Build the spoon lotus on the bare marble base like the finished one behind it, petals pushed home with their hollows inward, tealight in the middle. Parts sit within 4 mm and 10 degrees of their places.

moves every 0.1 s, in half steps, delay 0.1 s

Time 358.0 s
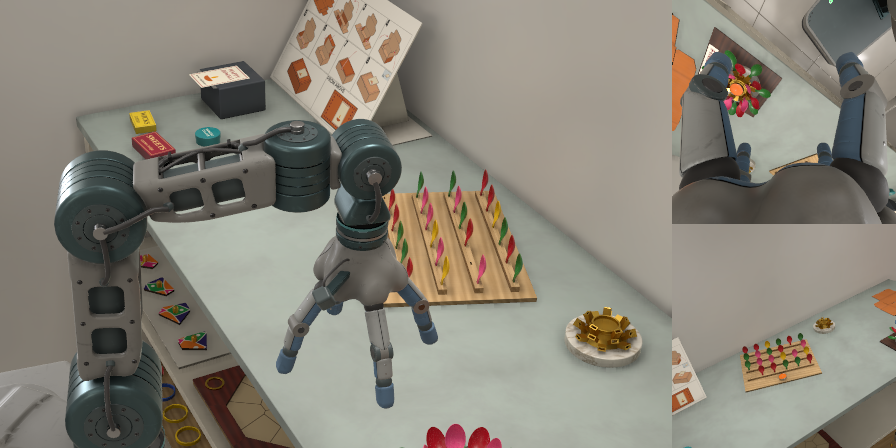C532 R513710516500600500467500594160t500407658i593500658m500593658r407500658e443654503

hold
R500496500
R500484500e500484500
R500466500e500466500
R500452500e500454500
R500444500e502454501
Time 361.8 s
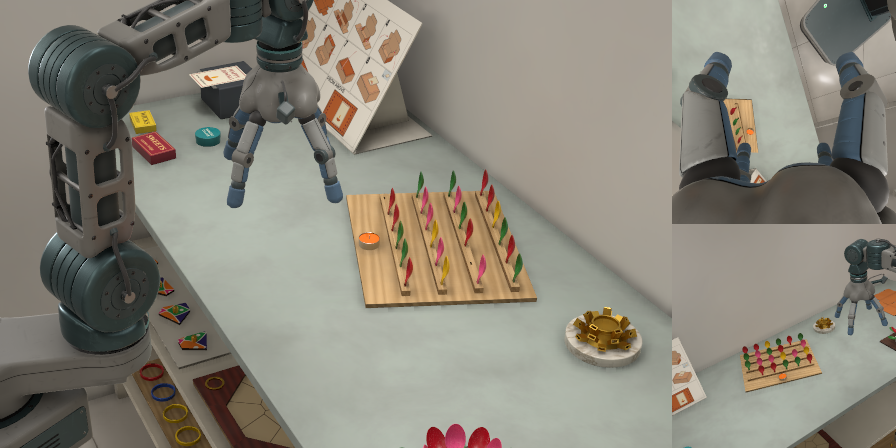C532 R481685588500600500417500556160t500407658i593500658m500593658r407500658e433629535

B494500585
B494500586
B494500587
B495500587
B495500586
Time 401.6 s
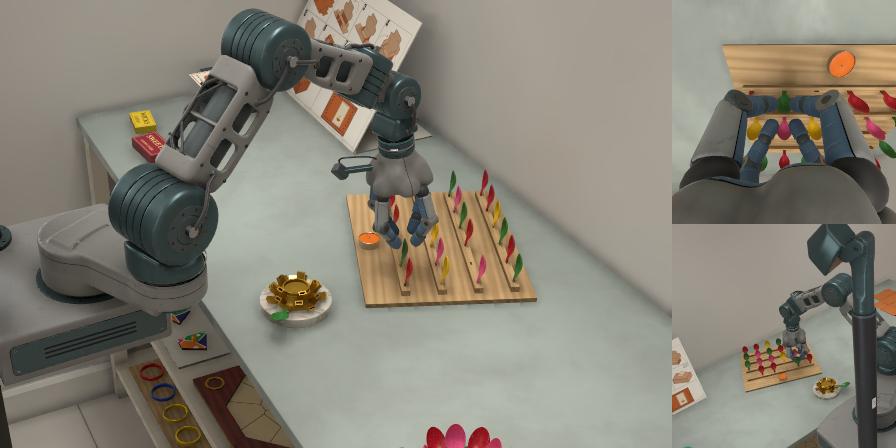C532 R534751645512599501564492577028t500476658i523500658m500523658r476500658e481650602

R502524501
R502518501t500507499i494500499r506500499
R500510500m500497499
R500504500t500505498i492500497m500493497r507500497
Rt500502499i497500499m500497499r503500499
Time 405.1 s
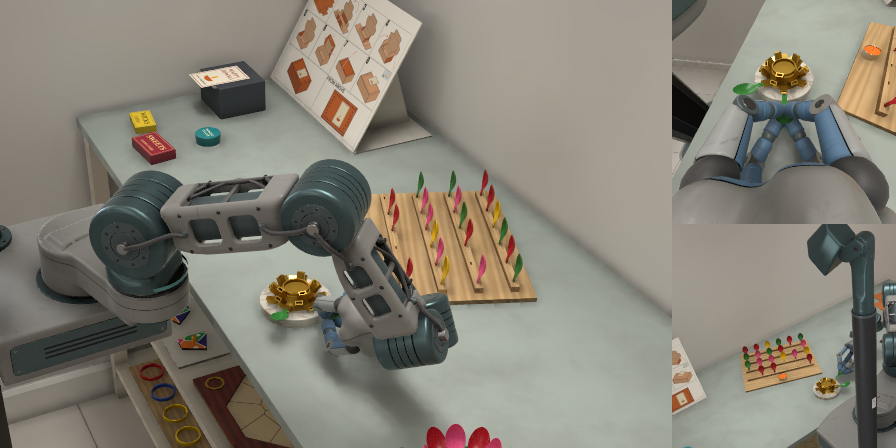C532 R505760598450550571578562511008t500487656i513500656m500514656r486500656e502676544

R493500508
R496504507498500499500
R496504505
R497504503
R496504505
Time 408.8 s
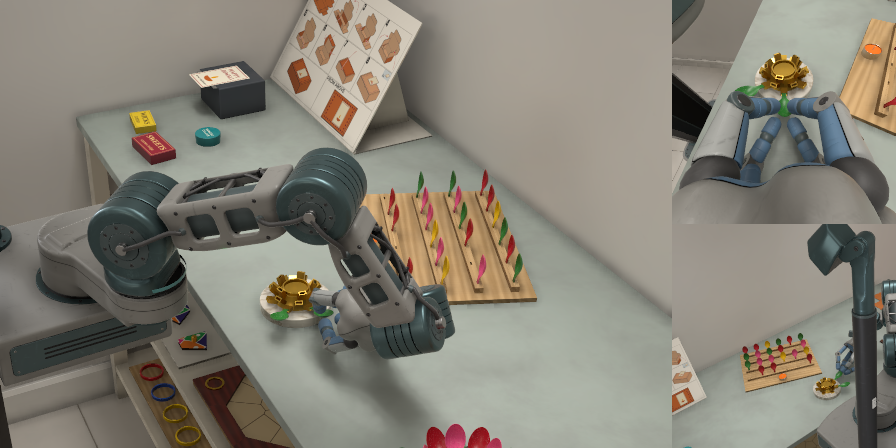C532 R506756598451553569579561510024t500478657i521500657m500521657r479500657e501671545

R562450566494488471500
R570460596489482461500
R570466608486476454500e491452595
R570470608484472447500e480454594
R568474608480470446500e477464593
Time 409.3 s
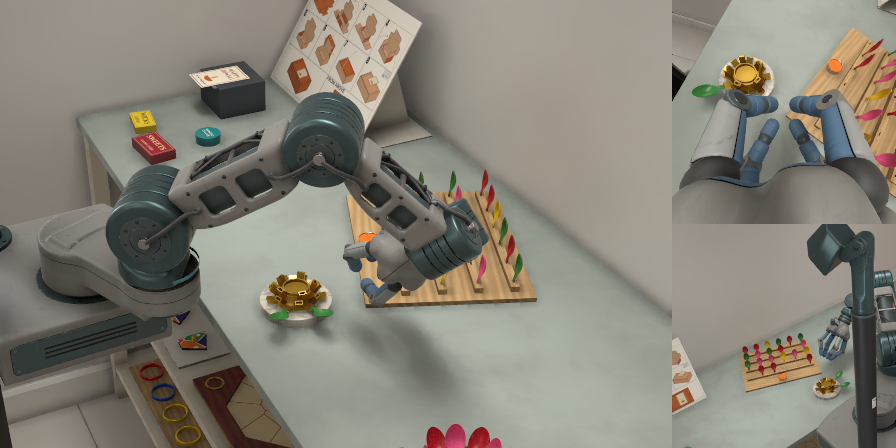C532 R523745618461572557592535519028t500476657i523500657m500524657r477500658e500658567

R569476610479466446500e478470596
R569478612476462447500
R569480610473460450500
R569482610471460452500
R569486610469460455500
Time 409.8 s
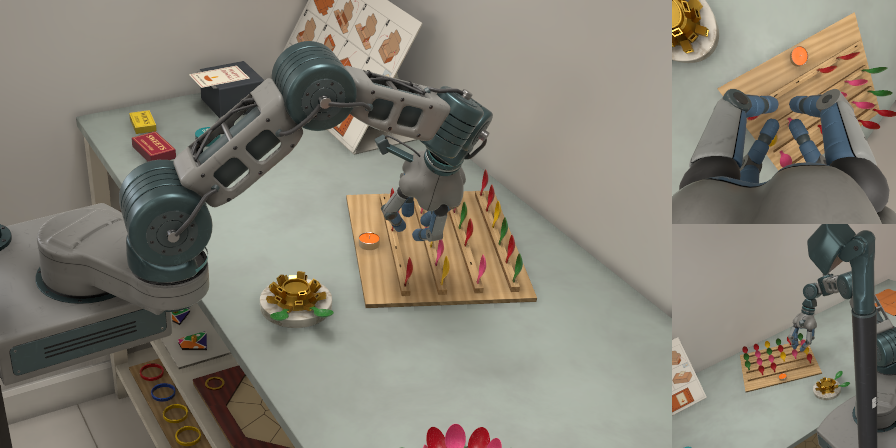C532 R542740646485594531588499547028t500476657i523500657m500524657r477500658e497655593

R569490612468462461500
R569500610468466468500
R567514605471470473500
R551532580477478479500
R529548544485486487500
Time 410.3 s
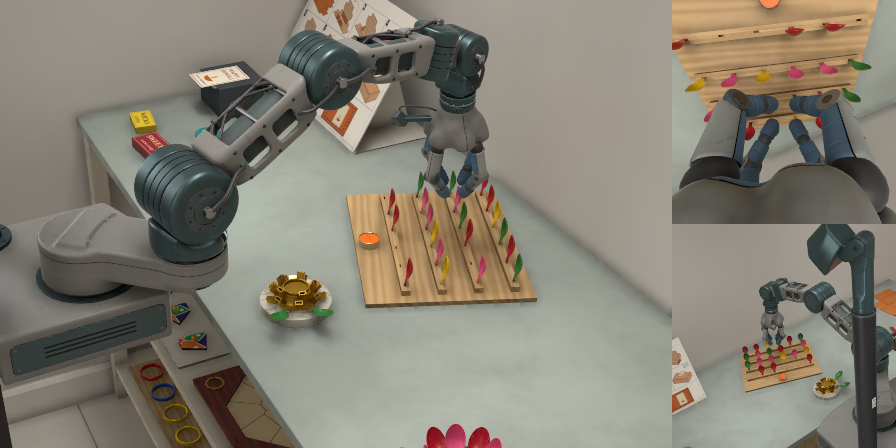C532 R559740673507600506567491574028t500476657i523500657m500524657r477500658e500668626

R515544513492494491500
R507526498
hold
hold
hold
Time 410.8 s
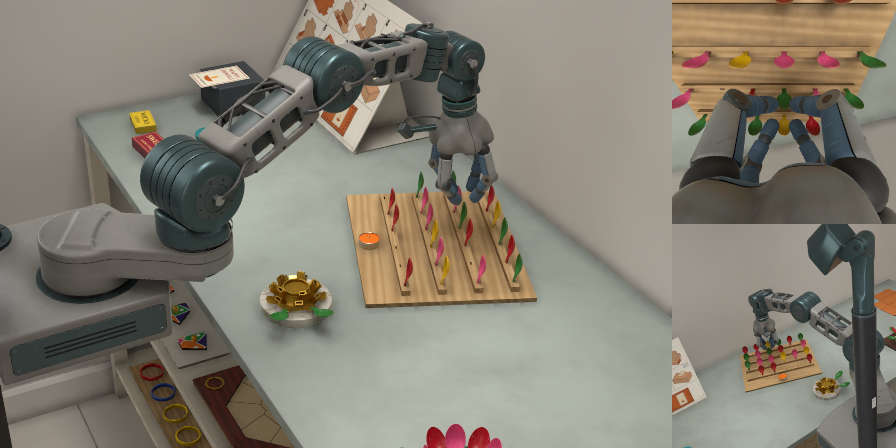C532 R562747677512599501563491577028t500476657i523500657m500524657r477500658e500671630

R502516499e504514501
R504530501498500499500e506524508
R504536501
R504532501t500505500i495500500m500496500r505500500
R502526499
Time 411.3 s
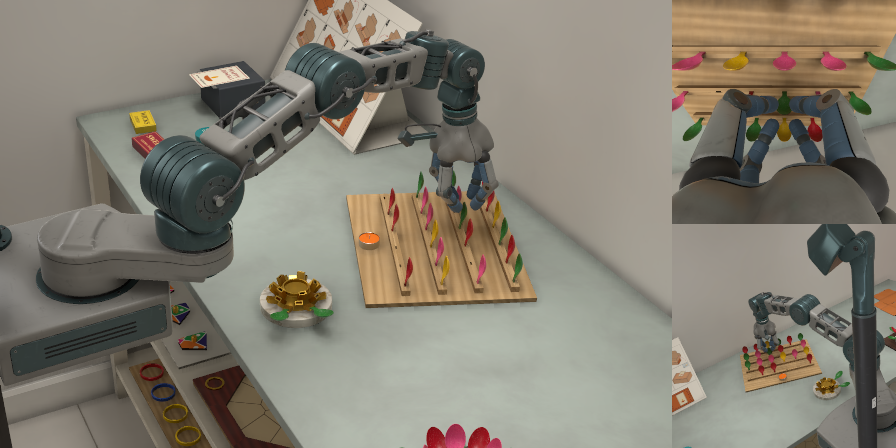C532 R563752677512599500563492577028t500476657i523500657m500524657r477500658e500675631

R502518499t500505500i495500500m500496500r505500500
R502510501t500505500i495500500m500496500r505500500
Rm500496500
Rt500501499i498500499m500499499r502500499
R500500500t500503498i494500497m500494497r506500497
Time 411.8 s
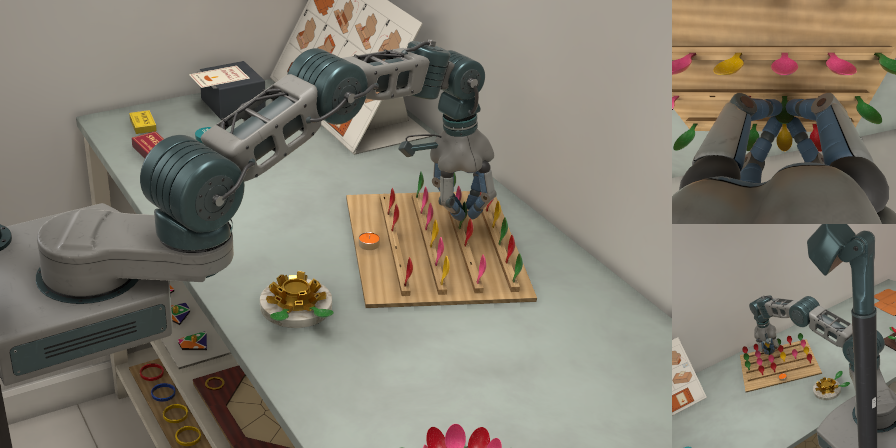C532 R563756677512599500563492577015t500484658i516500658m500518657r484500658e501676632

Ri496500498m500497499r504500498
Rt500502499m500497499
R498500499t500501500
R496498499t500502500r503500499
R496492499i497500499m500497499
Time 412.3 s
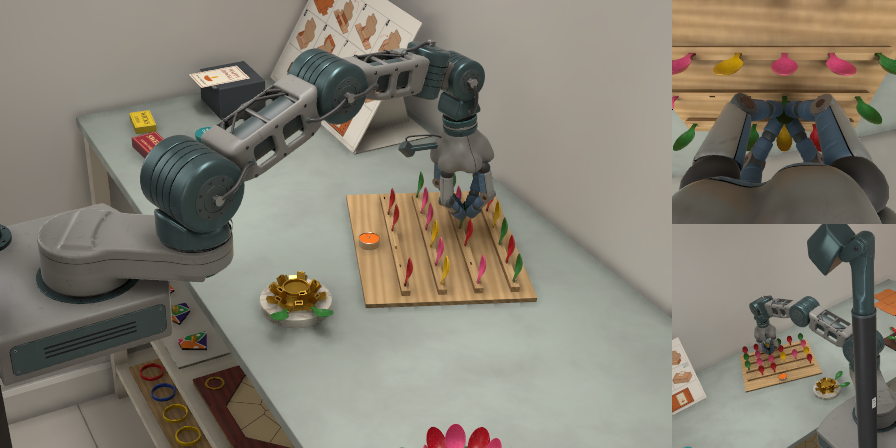C532 R563756677512599500563492577012t500485656i514500656m500516656r486500656e501676631

R496484499t500502499r504500498
R498474501t500502499m500496499
R500464500
R500452500
R496446499498498501500m500497498
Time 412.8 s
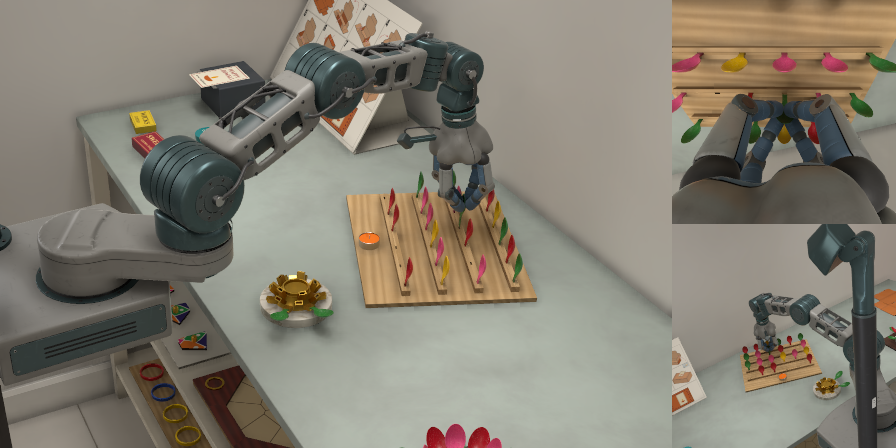C532 R562749677512599500563492577010t500485657i513500656m500515656r487500656e500672631

R476440495494492500500
R451444490485484500500m500496498
R415468477472468502500t500503499i497500499r504500498
R390496471459450505500i496500498m500495498r505500498
R377516470449438512500t500504498m500494497
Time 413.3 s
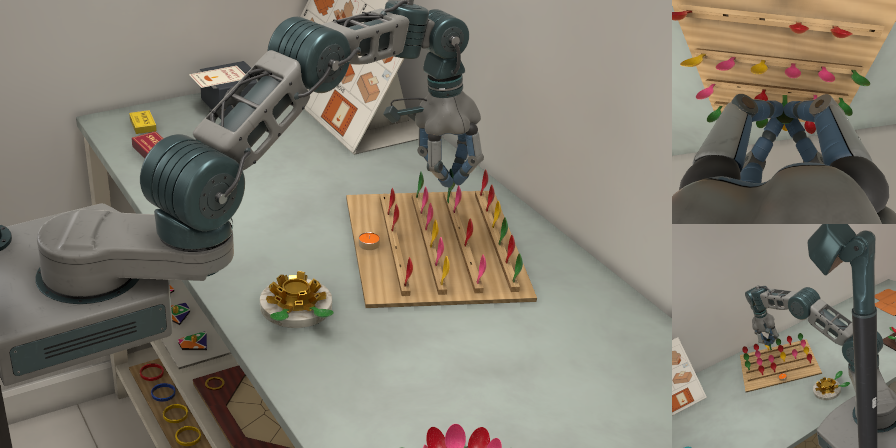C532 R550738673512599489549503587010t500486657i513500656m500515656r487500656e489659634

R376520469443432516500i496500498r506500497
R379526470439430524500
R382526469435430531500
R384528470435434537500
R384532470435438543500
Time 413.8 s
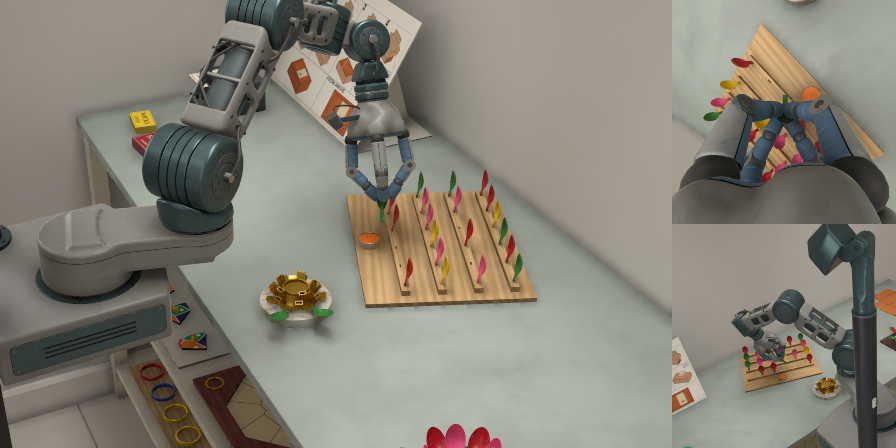C532 R520743664514585450488552585009t500486656i513500656m500514656r487500656e472656655

R382536467438444548500
R381538465439450551500
R387544460446460549500e440556570
R400550456456468541500e450554543
R438554457471480529500
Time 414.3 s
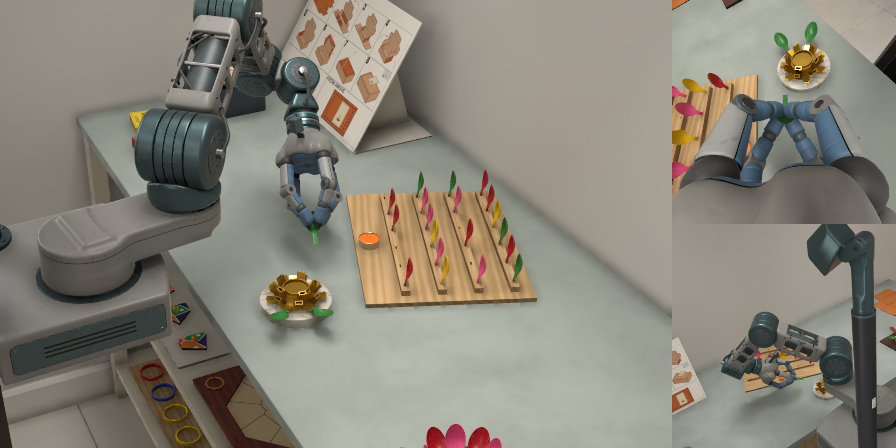C532 R490752654514557419433566535009t500486656i513500656m500514656r487500656e457667674

R473548465484492518500
R494532479
R500512492499500502500
Rt500502499i498500500m499495498r503500499
Ri499500500m499497498r502500499
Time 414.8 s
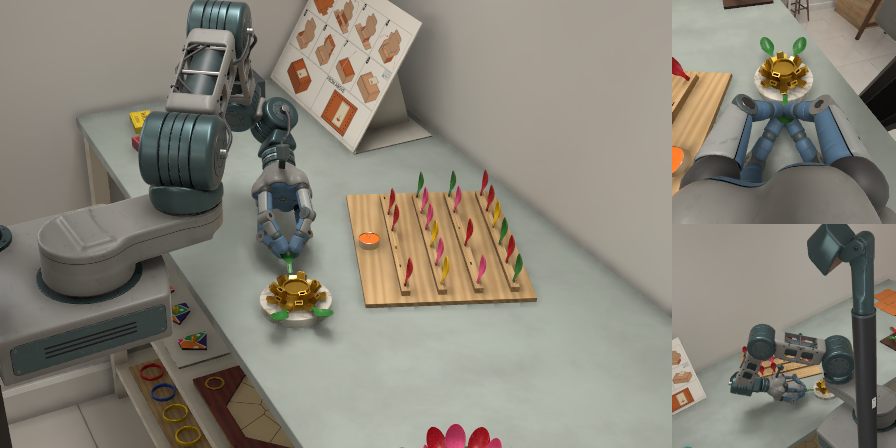C532 R485760647514549414425562523009t500486656i513500656m500514656r487500656e456672675

Rm499496498
Rt500502499i499500499m499496498
Rm499496498
R499500502
hold
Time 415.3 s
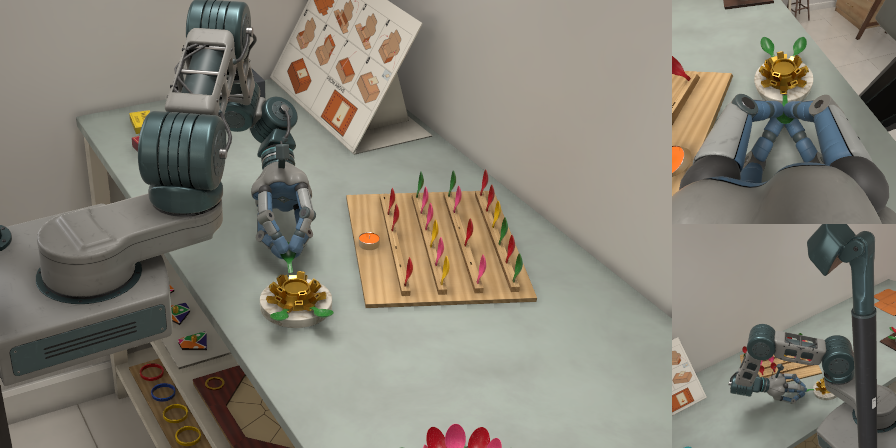C532 R485760648514549414425562523010t500486656i513500656m500515656r487500656e456672675

hold
hold
R504500493501502498500
R508500488503504497500
R508502488
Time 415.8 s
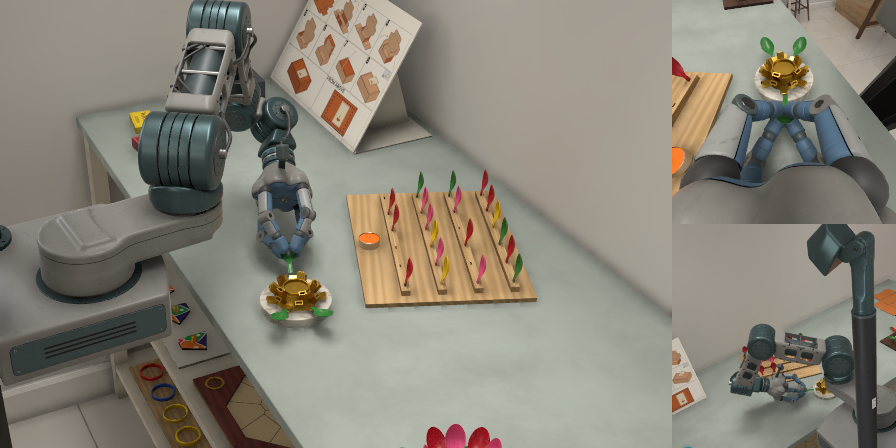C532 R485760647513550414426562525010t500486656i513500656m500515656r487500656e457671674

R505504491i499500500m499496498r503500499
R501504496m499496498
R499504496m499496498
R500504492
R502502492m499496498
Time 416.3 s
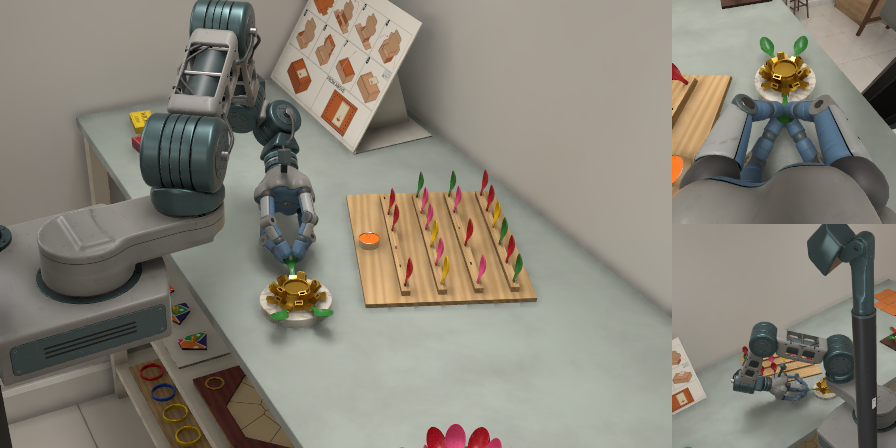C532 R486761645513550415426562525010t500486656i513500656m500515656r487500656e458671673

Rm499496498
R501500498i500500499m499496498
Ri499500499m499495498r504500498
Ri500500499m499496498r503500498
Rm499496498
R499500496500498500500t500504498i496500498m498492496r507500497
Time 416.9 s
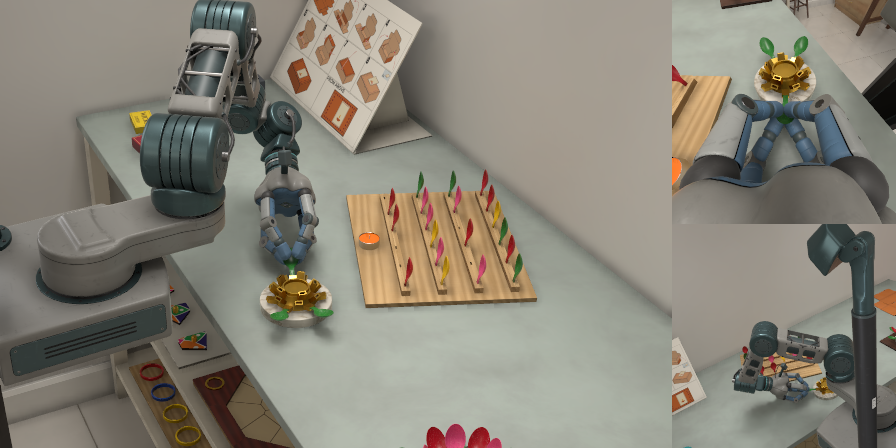C532 R486761644513550415426562525009t500486656i513500656m500515656r487500656e458671672

R500502494501496498500t500506497i493500497m498490495r509500496
R500502492t500507496i492500496m498489494r510500495
R500504492t500508496i491500496m498487493r511500494
R501504490t500508496i490500495m498486492r513500493
R501504490500500500500t500509496i490500495m498485492r514500493
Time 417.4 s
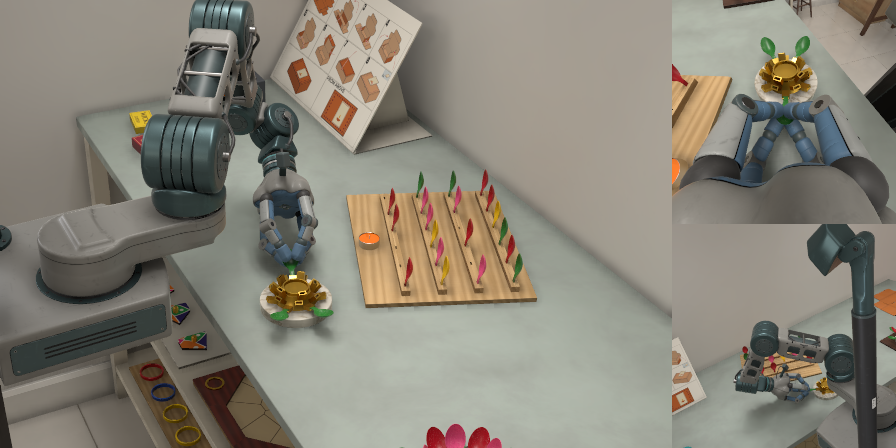C532 R486761643515550415426563524007t500487655i511500655m500513655r488500656e458670672

Rm498485492
R502502494m498485492
Rm498485491r513500492
Rm498485491
Rm498485491
Rt500506497i493500497m498489494r510500495
Rt500502499i498500499m499496498r504500498
R501500498t500499500i501500500m500501500r499500500
Rt500497500i503500500m500503500r497500500
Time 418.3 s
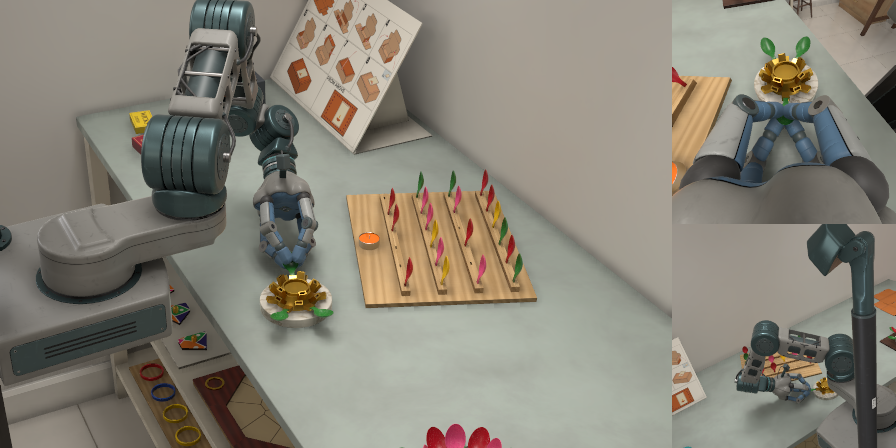C532 R486762643516550415426563524009t500487656i511500655m500514655r487500656e458670671

R500500500
hold
R499498502
R498496506i501500500
R499492512
R495486524
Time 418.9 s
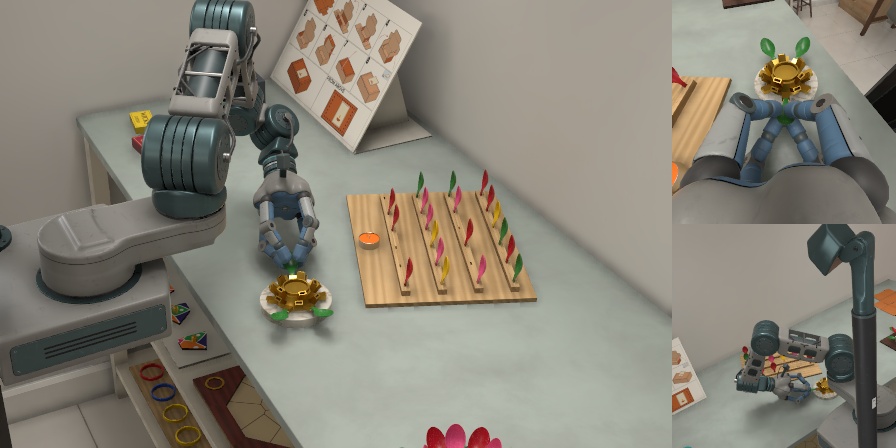C532 R486761643515550415426563524014t500484656i514500655m500517655r485500656e458670672

R495478532
R495462532504500499500t500499500i502500500m500499500r498500500
R495444524513500500500t500498501i503500501m500501501r497500501
R498430499531500501500t500497501i504500502m500502502r497500501
R503424476549500502500t500497501i504500502r497500501e519372330
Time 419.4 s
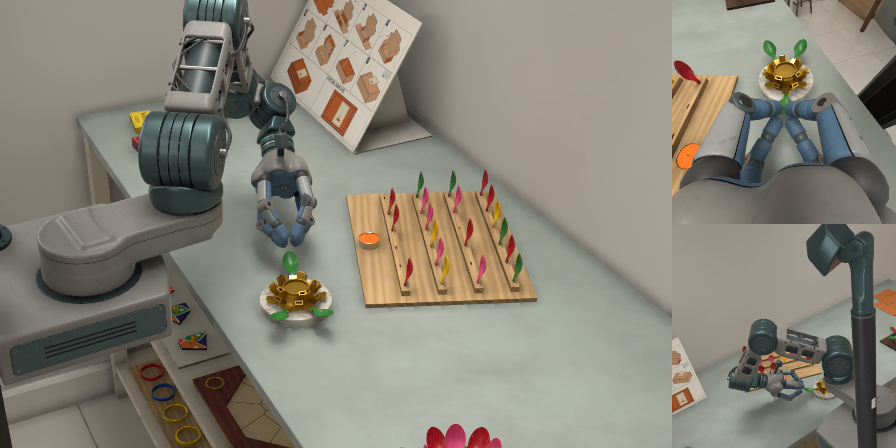C532 R485752650515556419426561528015t500483656i516500656m500517656r483500656e455658666

R503430463551502503500t500498501r498500501
R500458473532502503500m500501501
hold
hold
hold
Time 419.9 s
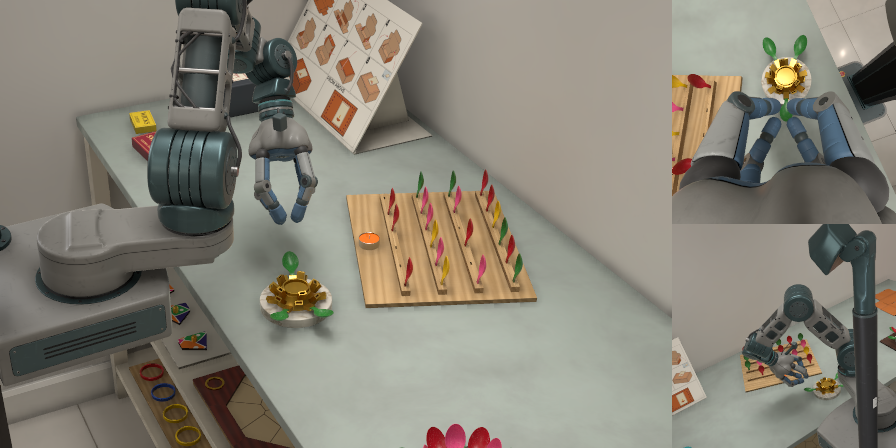C532 R485741646514577438425549544020t500481657i519500657m500519658r481500657e458643640

hold
hold
Rt500498501i503500501m500501501r498500501
Rt500485505i519500505m500515505r481500505
Rt500460507i555500506m500540507r445500506
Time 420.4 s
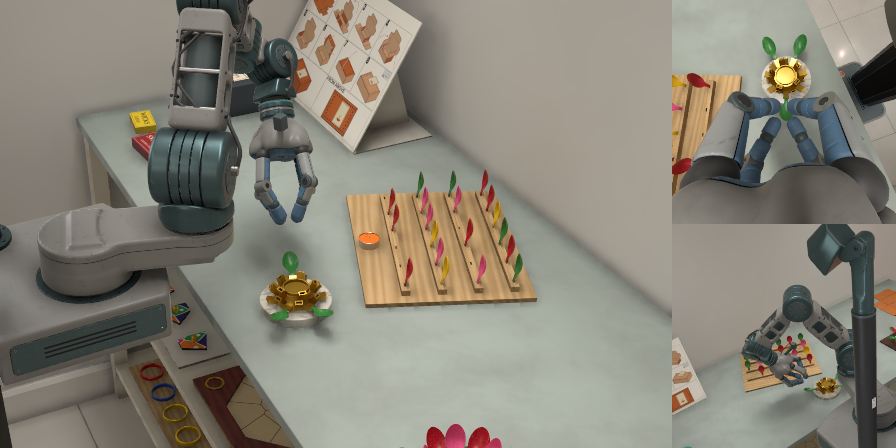C532 R485741646514577438425549544022t500480658i520500658m500520658r480500658e458643640

Rt500443503i581500494m500561502r419500494
Rt500446496i579500482m500560495r420500482
Rt500462493i557500476r442500476
Rm500521494
Ri516500488r486500489
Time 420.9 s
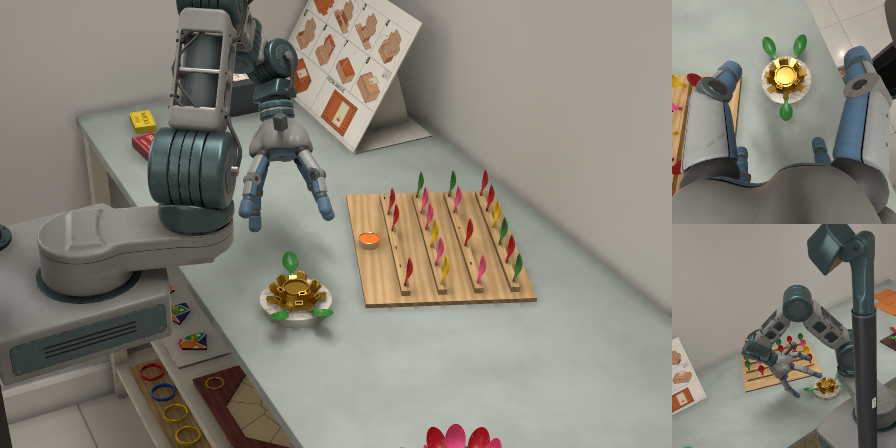C532 R485741646514577438425549544159t500410659i613500647m500588659r386500647e458643640

Rt500498499r493500494
R499492502t500508499m500492499
R498470508504500501500t500512500m500488500
R496446505512502501500t500511500
R499428483529502500500t500511500m500489500
